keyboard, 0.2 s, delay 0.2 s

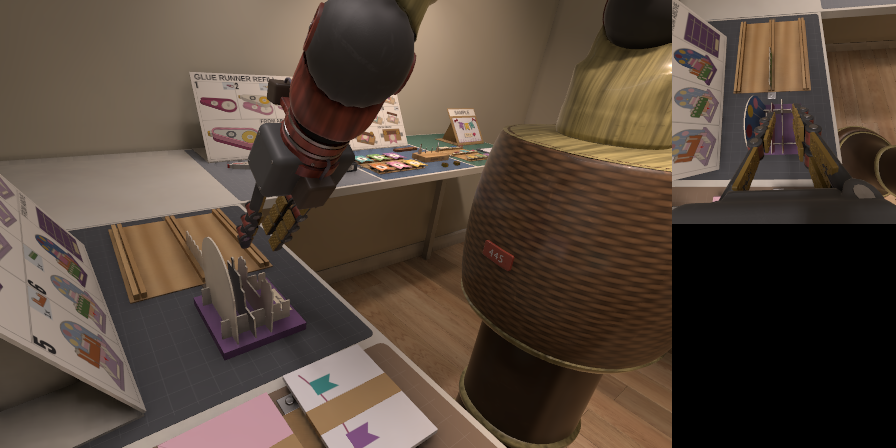R -81 222 441, -36 81 46, 81 3 58, 28. Camera 356, 3 42 91, 100 -8 0

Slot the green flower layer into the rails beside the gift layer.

> a34 f10 w29 k1 l1 z2
